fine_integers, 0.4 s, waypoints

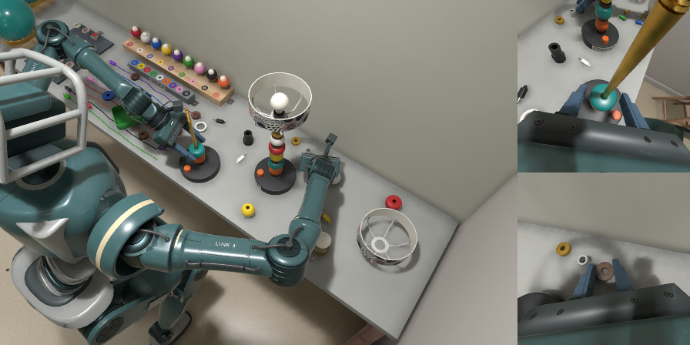R 610 -357 17, 63 32 -71, 46 -89 0, 31. L 375 -68 94, 21 -68 -71, -95 -30 0, 61. Base. Camera -42 -616 1026, 42 32 -85, 60 -80 -1
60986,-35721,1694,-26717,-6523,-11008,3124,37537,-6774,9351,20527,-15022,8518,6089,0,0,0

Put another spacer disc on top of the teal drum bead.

59645,-36453,5712,-26840,-6424,-10909,2505,36432,-2420,10929,20544,-15020,8518,6089,0,-3,-1
